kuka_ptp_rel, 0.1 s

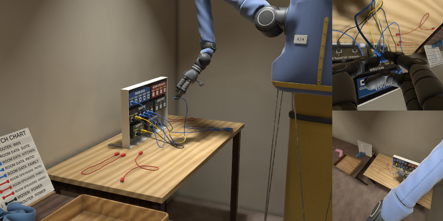R joints 20 124 -112 140 41 -28 41, 201 -720 1106, 54 -35 -76, 82 42 39, 0, tips 0 -29 165, 15 -2 170, -15 -25 119. Torso joints 916. Base. Camera 2126 532 1573, -80 -55 -23, -57 82 0

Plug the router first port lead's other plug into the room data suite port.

PTP_REL {A1 -1.25, A2 0.26, A3 3.61, A4 0.81, A5 -3.68, A6 -5.04, A7 6.87}
GRIP(0.3)
